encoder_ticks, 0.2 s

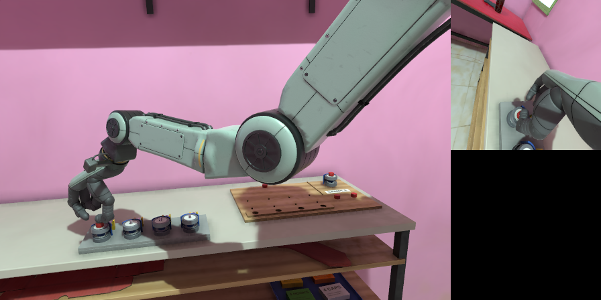R joints 41 33 64 6 -61 -11, 643 -439 56, 0 0 -100, 85 -53 0, 13, tips 22 34 129, 23 80 131, 8 52 89, -13 48 80. Torso joints 646. Base. Camera 385 254 378, -9 -97 -23, -99 10 -4
2515,2424,2775,2119,1359,1928,13,22,34,129,23,80,131,8,52,89,-13,48,80,646,0,0,2048

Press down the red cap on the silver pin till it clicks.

2515,2421,2783,2119,1356,1928,19,23,27,134,23,80,131,8,52,89,-13,48,79,645,0,0,2048
